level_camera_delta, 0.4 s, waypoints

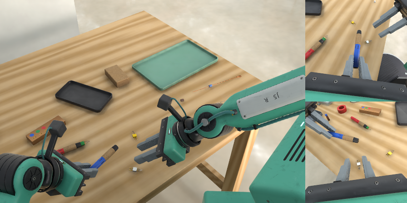R -26 628 497, -75 65 10, 14 0 99, 30. L -146 624 442, 43 71 55, 79 0 -61, 13. Camera 706, 0 68 73, 100 0 0

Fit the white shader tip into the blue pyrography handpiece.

R486532503501500500500 L524464568501486499487
